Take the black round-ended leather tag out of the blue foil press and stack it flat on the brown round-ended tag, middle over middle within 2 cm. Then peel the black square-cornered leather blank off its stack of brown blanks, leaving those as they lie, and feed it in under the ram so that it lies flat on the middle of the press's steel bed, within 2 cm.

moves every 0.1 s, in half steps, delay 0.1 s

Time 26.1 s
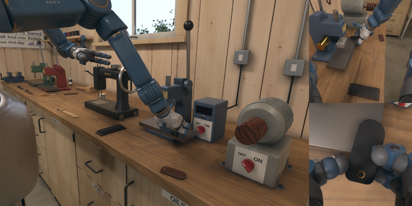C514 R520570421548579537578481440026t500475607i515521608m485527609e448464403 L431504471583520448448497415115t500572616i515429617m485429617e350435462

R467486459500508500500
R471488459500514500500
R480492461500524500500
R490494462500536500500m502493498
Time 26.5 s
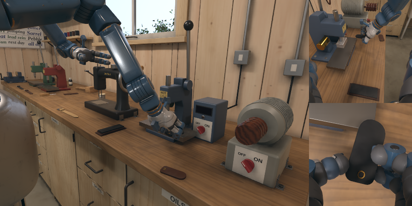C514 R514567412551579533573481434026t500476607i515521608m484527609e443460405 L431504471583520448448497415115t500572616i515429617m485429617e350435462

R499496466500546500500t500503499e467502519
R504498467498552501500e463512524
R508500470498554501500t500504498m502492496e464520526
R511500471500556500500t500505497i500499499e473520521
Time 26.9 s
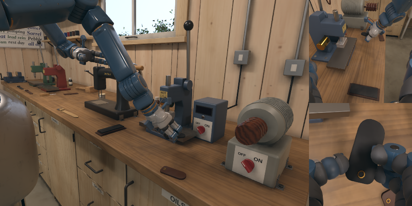C514 R514567405559580513546481413026t500475608i515520608m484527610e435462410 L431504471583520448448497415115t500572616i515429617m485429617e350435462

R511502468501556502500t500504498i500500499m502492497e490516510
R510504466501556502500t500503498i500501500m502494497
R510506466499556503500m502493497
R510508469499556503500t500503499e543492475
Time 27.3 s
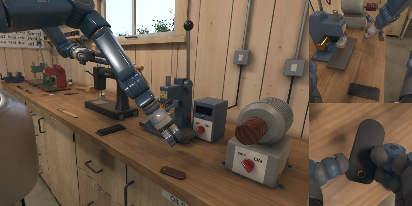C514 R516568398558581489506482402026t500475607i515521607m484527610e437464410 L431504471583520448448497415115t500572616i515429617m485429617e350435462

R510508473501550502500t500504498i500499500e549492469
R509506476501542502500i500500501e550492466
R505504481501530502500e539494472
R502502487500520500500
